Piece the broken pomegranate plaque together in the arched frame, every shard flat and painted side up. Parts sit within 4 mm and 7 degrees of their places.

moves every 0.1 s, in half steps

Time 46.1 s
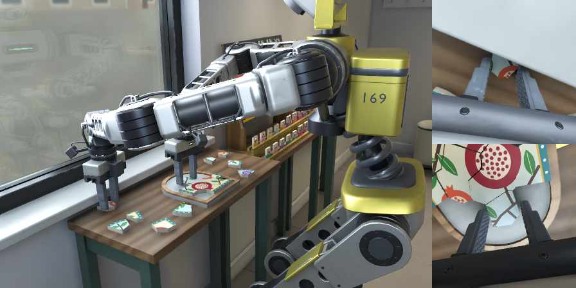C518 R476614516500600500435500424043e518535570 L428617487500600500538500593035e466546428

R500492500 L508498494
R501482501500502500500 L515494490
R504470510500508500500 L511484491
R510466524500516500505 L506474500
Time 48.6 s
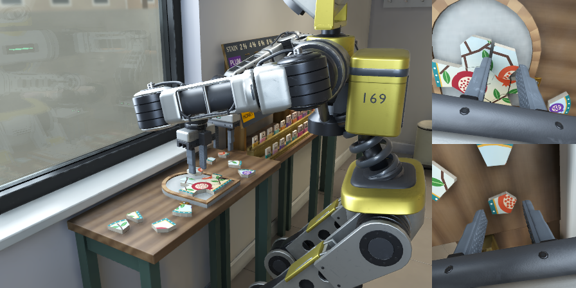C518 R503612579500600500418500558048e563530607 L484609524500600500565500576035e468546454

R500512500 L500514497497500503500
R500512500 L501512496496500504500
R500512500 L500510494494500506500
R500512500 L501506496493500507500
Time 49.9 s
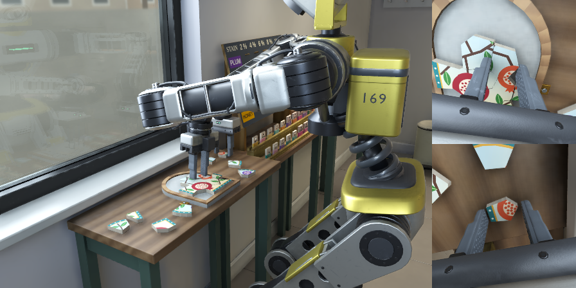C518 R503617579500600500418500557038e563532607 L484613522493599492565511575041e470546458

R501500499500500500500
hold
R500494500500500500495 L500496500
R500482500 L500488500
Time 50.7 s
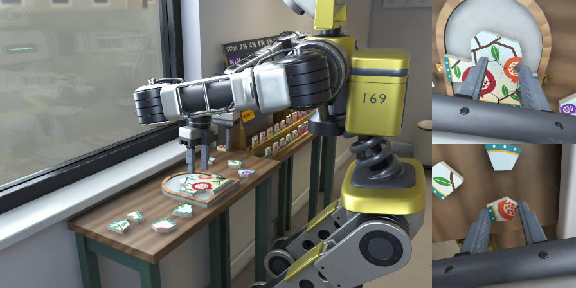C518 R502608576499600500413500549038e563529607 L484607519493600494568509572057e468544454

R480468428501436499500e453478485 L488498438504530493500
R476484416500422500500 L486502425506536491500
R476496407500416500500 L486502420506540491500
R477502406500414500500 L484502418504542493500
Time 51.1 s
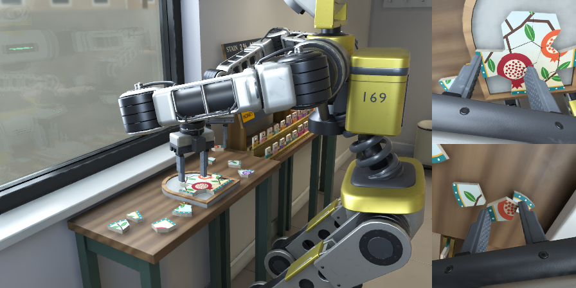C518 R497604558500600500400500495038e550527602 L481607504498600499585502552058e465543435

R474502406500414500500 L484502418501542496500
R474504406499414499500 L483504417499542499500e506482416
R476508413499420499500e433502449 L483508422499538499500
R480512423499430501500e441502449 L485512432500534500500
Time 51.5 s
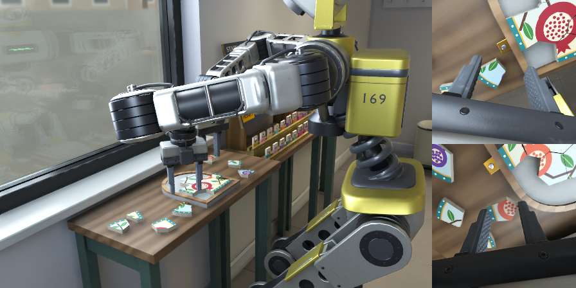C518 R492605538501600500423501436038e534528591 L477608486500600500597500523058e466540416

R485514441499446501500 L489516448500526500500
R491516463500466500500 L494516466500516500500
R494510483500482500500 L497510483499508501500
R498504493
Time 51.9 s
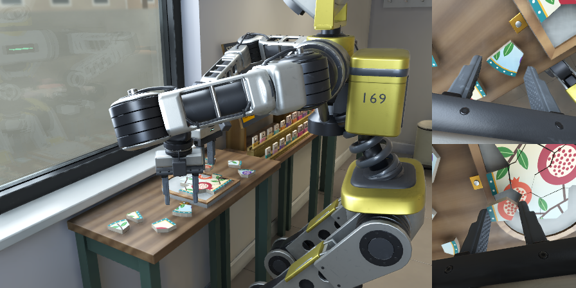C518 R490608528500600500445500416038e527529585 L476611478500600500600500510058e469540408

L500500500499502499500
hold
L499500501500500500500
R501504501 L500502500
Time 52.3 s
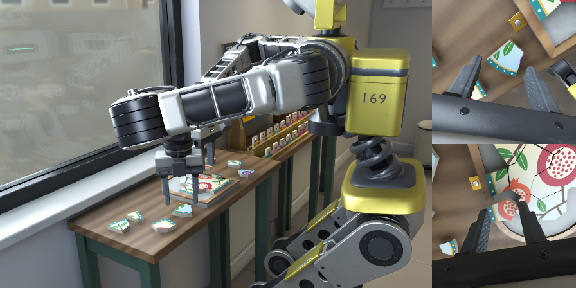C518 R490608528500600500445500416038e527529585 L476611478500600500600500509058e469540408

R500510503 L500506500
R499514501 L500508500
R500514500 L500508500
R500512497 L500508500
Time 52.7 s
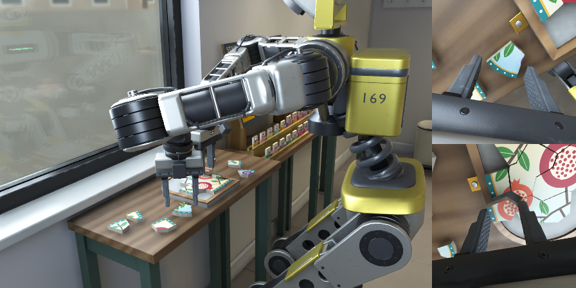C518 R490611528500600500445500416038e527531585 L476613478500600500600500509058e469540408

R498506490499500501500 L500508500
R498502487496500501500 L500508500
R500500489494500503500 L500508500
R500502494494500503500 L500510500
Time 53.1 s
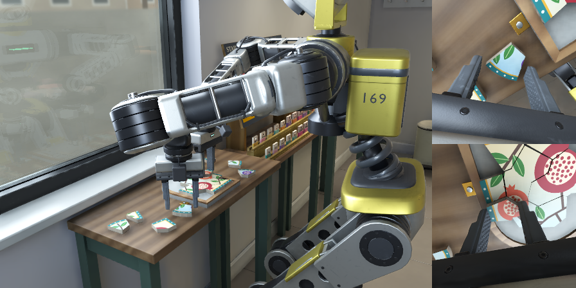C518 R489612526499600498445497416038e527532584 L476615478500600500600500509058e469541408

R500506500493500504500 L500510500
R501506501492500506500 L500510500
R501504501492500506500
R501502501 L500504500
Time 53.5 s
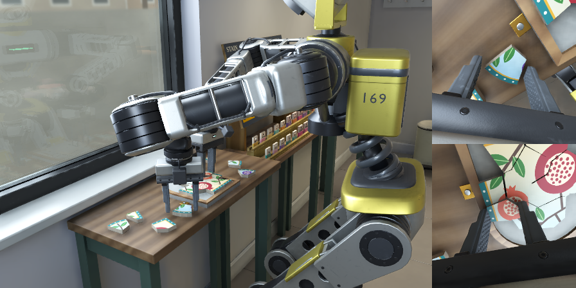C518 R490613526495600492446491417038e530533587 L476616478500600500600500509058e469542409

R500502503499500501500
hold
R500500500
hold
R500500500500500500510 L500500500500500500485
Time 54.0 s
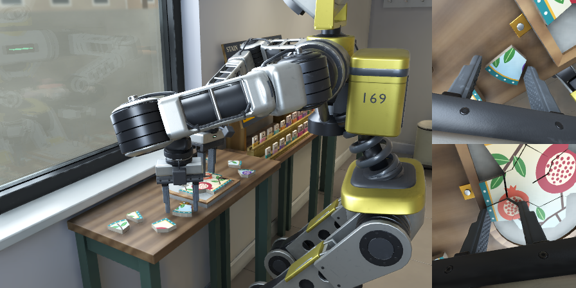C518 R490613526494599491446490417038e530534588 L476617478500600500600500509058e469542409

R500500500500500500505
hold
hold
R500494500 L500492500500500500495
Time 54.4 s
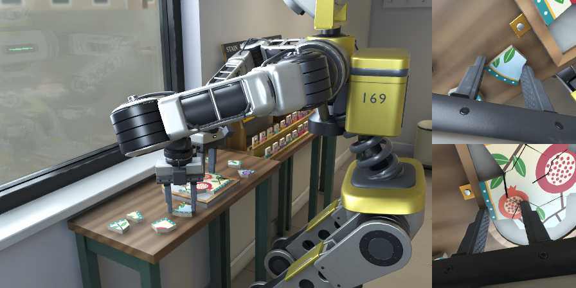C518 R490613526494599491446490417043e530534588 L476617478500600500600500509048e469542409

R500486500 L500482500
R503478503500502500500 L499470504500504500500
R506472508501506499500 L497462511500514500500
R513474518503516497510 L495456528500532500500
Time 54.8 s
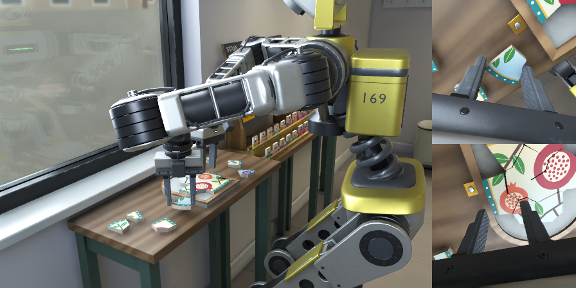C518 R490609527494600492444490418043e531531589 L475611479500600500600500504047e468540409

R523488531504528496500 L492456548500556500500
R532498542506538494500 L488466570500576500500
R536500552507546493500 L486484584500592500500e482484582
R541500556507550493500 L486496589500600500500e487492588
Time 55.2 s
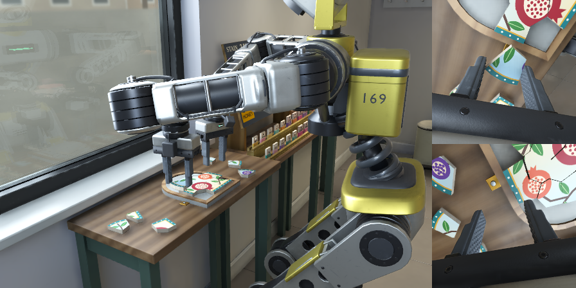C518 R497607536497600497424496436053e537529594 L473604493500600500588500452047e465536423

R543500556504550493500 L486500589501604501500e494498586
R542502554501550496500 L486502589501604501500e500498586
R542506554501550499500 L483506589501604501500e506502586
R539510552501548499500 L484508585501598501500e511508580
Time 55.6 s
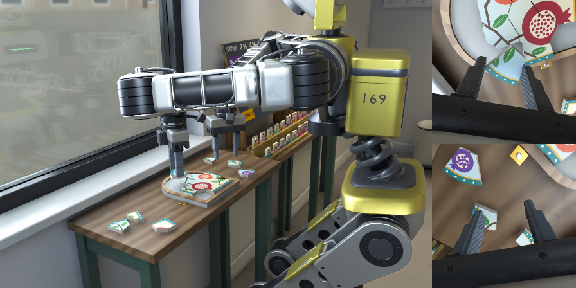C518 R506608548500600500405499469053e549529601 L470605513500600500528500404047e464536442

R533514543500542500500 L487512574500586500500e515512573
R525516532500532500500 L491516555500566500500e514506555
R516514521500520500500 L494516535501542501500e510510535
R509508511501510499500 L495510517501522501500e506508514
